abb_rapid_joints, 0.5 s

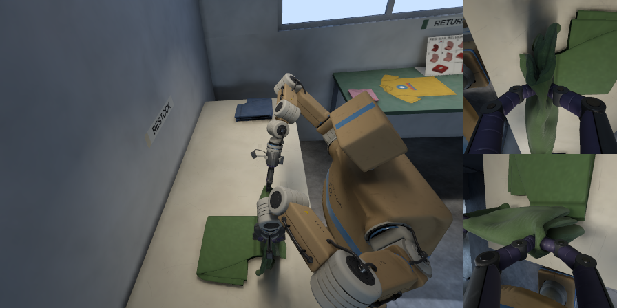R joints 136 33 -97 125 -54 21 -67, 344 -77 1052, 21 44 -87, -5 -89 -46, 0, tips 0 -11 144, 0 6 143. L joints 134 29 -103 110 -67 38 -4, 356 139 1027, 0 -26 -97, 100 -5 1, 4, tips 0 11 143, 0 -9 144. Torso joints 421. Base. Camera 382 604 1790, 10 -77 -63, -99 -3 -11
T_ROB_R: MoveAbsJ [135.8,32.6,-97.3,124.9,-54.4,21.5,-67.4], vmax, fine, tool0;
T_ROB_R: g_MoveTo 0.4;
T_ROB_R: Set_thumb [0.0,-11.4,144.1];
T_ROB_R: Set_index [0.0,5.6,142.8];
T_ROB_L: MoveAbsJ [133.7,29.4,-103.0,109.7,-67.3,37.7,-4.3], vmax, fine, tool0;
T_ROB_L: g_MoveTo 3.6;
T_ROB_L: Set_thumb [0.0,11.2,143.1];
T_ROB_L: Set_index [0.0,-9.0,143.6];
Set_torso [421.3];
Set_base [0.0,0.0,0.0];

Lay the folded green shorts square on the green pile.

T_ROB_R: MoveAbsJ [130.2,29.7,-103.9,121.2,-53.6,10.4,-74.0], vmax, fine, tool0;
T_ROB_R: g_MoveTo 0.0;
T_ROB_R: Set_thumb [0.0,14.7,128.3];
T_ROB_R: Set_index [0.0,-27.2,119.9];
T_ROB_L: MoveAbsJ [127.2,24.5,-108.0,101.1,-65.0,30.9,-10.3], vmax, fine, tool0;
T_ROB_L: g_MoveTo 0.0;
T_ROB_L: Set_thumb [0.0,-12.3,129.5];
T_ROB_L: Set_index [0.0,26.2,119.5];
Set_base [0.0,0.1,0.0];
